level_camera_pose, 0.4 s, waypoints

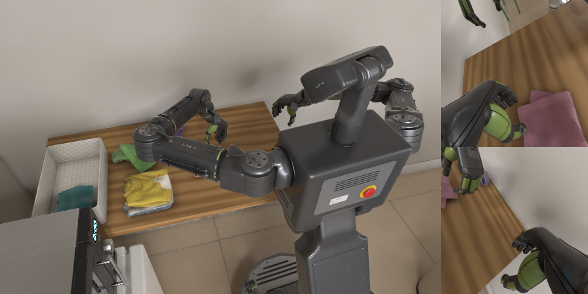R 224 844 1003, -5 100 7, -68 -9 73, 58, tips 15 11 124, 21 83 125, 4 83 126, -12 84 121, -28 85 109. L -56 889 926, -27 95 -17, -81 -32 -50, 43, tips 15 -18 124, 21 -76 125, 4 -76 126, -13 -77 122, -28 -79 109. Base. Camera 1863, -2 71 71, 100 3 0
R556711501495600507432491573058t500500500i500500500m500500500r500500500l500500500 L486722481473595483419468450043t500500500i500500500m500500500r500500500l500500500 B500500500

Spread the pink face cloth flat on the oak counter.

R556711501494600507432491573058l500501501 L488723483472594481421466449043i500499500m500499500l500499501
